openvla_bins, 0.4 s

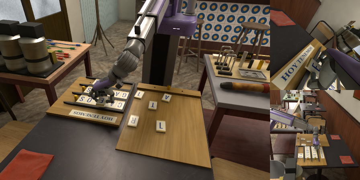R -144 56 774, -2 82 57, -99 -10 10, 14, tips 17 24 105, 17 73 106, 7 33 76, -8 29 69, -17 31 61. Base. Camera 545, 3 -82 -57

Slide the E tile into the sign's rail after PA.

84 89 181 127 131 131 0 128 128 128 128 128 128 128 128 128 128 128 128 128 128 128 128 128 128
